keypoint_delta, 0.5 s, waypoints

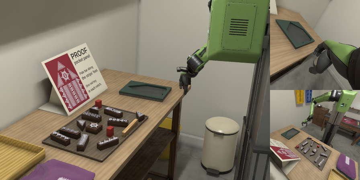R 286 747 1819, -2 100 6, -9 -6 99, 52, tips 15 13 124, 24 80 125, 6 81 125, -10 40 66. Base. Camera 854, 1 39 92, 100 -3 0

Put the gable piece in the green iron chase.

R501501501500499494499499503t500499500i500500500m500500500r500500500 B457494674
